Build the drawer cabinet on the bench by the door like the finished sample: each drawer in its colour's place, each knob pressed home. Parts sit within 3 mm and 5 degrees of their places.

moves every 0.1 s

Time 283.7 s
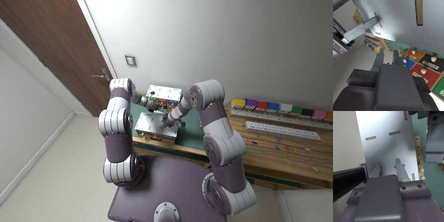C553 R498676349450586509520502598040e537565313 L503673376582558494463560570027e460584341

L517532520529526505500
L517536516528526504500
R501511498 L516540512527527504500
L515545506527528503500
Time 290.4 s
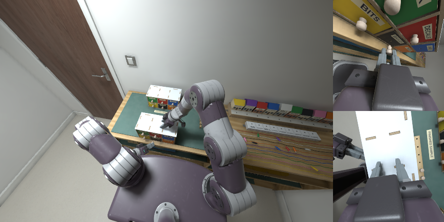C553 R498676349450586509520501598040e538565313 L481705324563550559569429486017e411621315

L512506507
L515508509
R501512499 L514507508
L509504505
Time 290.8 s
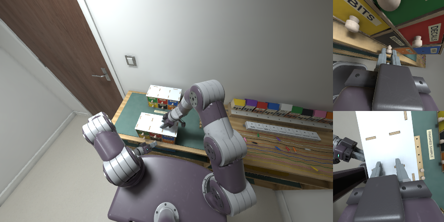C553 R498676349450586509520502598040e538565313 L486708327563550559569429486017e422624325

L504501502
hold
hold
hold
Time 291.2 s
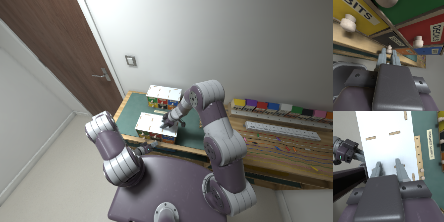C553 R498676349450586509520502598040e538565314 L486708327563550559569429486017e424625326

L501500502
L501501504
L501501504
L501500504
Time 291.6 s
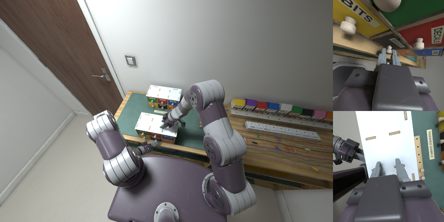C553 R498676349450586509520502598040e538565314 L486708328563550559569429486017e425625327

L501500503
L502500503
L502500503
L501500504
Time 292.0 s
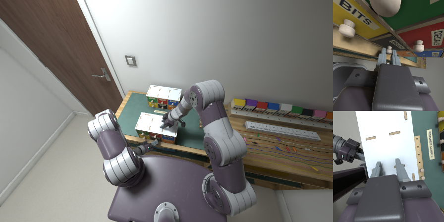C553 R498676349450586509520502598040e538565314 L487708329563550559569429486017e427624329

L501499504
L502499503
L502500504
L501500501
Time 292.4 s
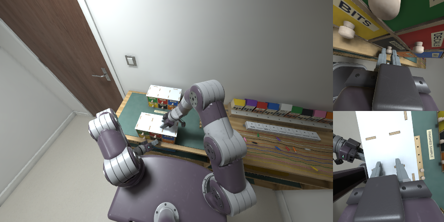C553 R499676349450586509520501598040e538565314 L487708330563550559569429486017e428624330

hold
hold
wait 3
L501500501500500500511
hold
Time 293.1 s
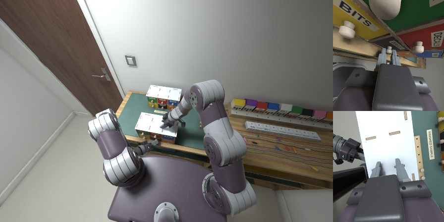C553 R498676349450586509520502598040e538565314 L487708330563550559569429486018e428624329

hold
hold
L500500495
L499501486
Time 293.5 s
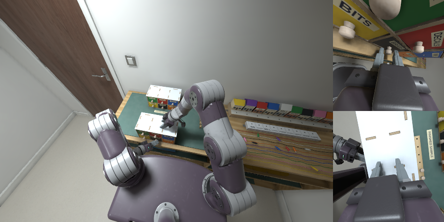C553 R498676349450586509520502598040e538565314 L487708329563550559569429486028e427624328

L498501485
hold
L501501498
hold
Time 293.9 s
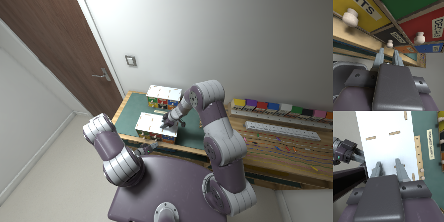C553 R498676349450586509520502598040e538565314 L486709325563550559569429486028e421626323

L501500501500500500473
hold
hold
hold
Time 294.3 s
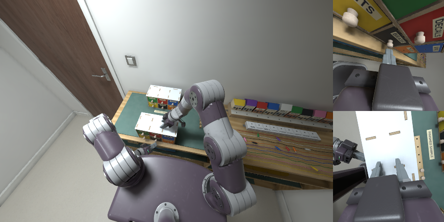C553 R498676349450586509520502598040e538565314 L486709325563550559569429486000e421626323

L502500503
L503500507
L503500510
L503500510
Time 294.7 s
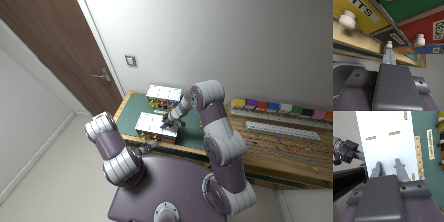C553 R498676349450586509520501598040e538565314 L487709327564550559569429486000e424626326

L501500511
L500500512
L499501507
L497502499
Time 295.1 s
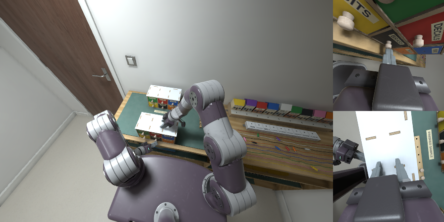C553 R499676350450586509520501598040e538565315 L487708328564550559569429486000e425625328

R501513498 L498502495
hold
R501512499
L501499500
